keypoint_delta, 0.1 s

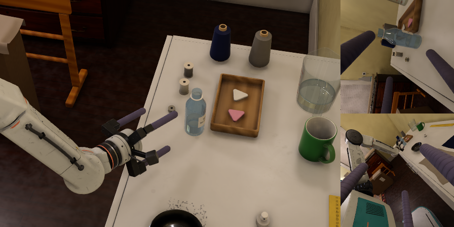R -328 697 41, 42 19 89, 91 -13 -40, 116. L -13 962 805, 68 21 70, 24 84 -48, 114. Camera 1068, 1 75 66, 100 -1 0

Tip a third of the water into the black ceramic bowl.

R500500500501500500501500500 L499499498501500500500500499
